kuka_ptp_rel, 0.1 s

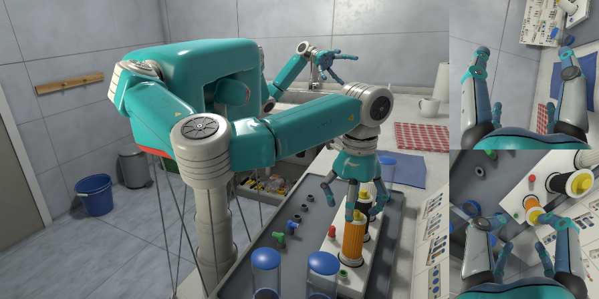R joints 70 38 -56 84 77 -98 50, 513 -168 201, 1 1 -100, 99 10 1, 62, tips 0 -38 123, 37 0 123, 0 37 123, -37 0 123. L joints -13 37 64 121 -72 84 -149, 299 500 361, 82 -52 -23, -56 -72 -41, 126, tips 0 73 123, 73 0 123, 0 -73 123, -73 0 123. Torso joints 530. Base. Camera 603 -714 566, -54 74 -40, 82 56 -7

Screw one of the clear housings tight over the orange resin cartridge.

R: PTP_REL {A1 -0.31, A2 1.32, A3 -0.14, A4 0.74, A5 0.50, A6 0.29, A7 -7.73}
R: GRIP(67.4)
L: PTP_REL {A1 0.01, A2 0.00, A3 -0.01, A4 -0.07, A5 0.00, A6 0.01, A7 -0.05}
